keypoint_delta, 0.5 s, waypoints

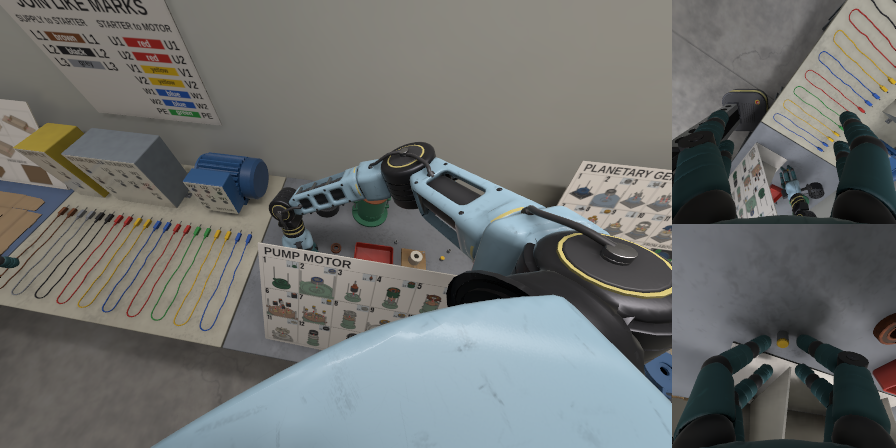R -95 662 277, 12 94 -32, 94 0 34, 25, tips 18 -21 131, 19 21 131, -19 20 131, -19 -21 131. L -494 331 75, 0 100 0, -44 0 90, 112, tips 19 66 131, 19 -66 131, -19 -66 131, -19 66 131. Base. Head -26 57. Camera 685, 0 84 54, 100 0 0

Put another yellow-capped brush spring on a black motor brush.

R500500500517500507482500494t500509500i500490500m500491500r500509500 L500500500 B500500500 E501500
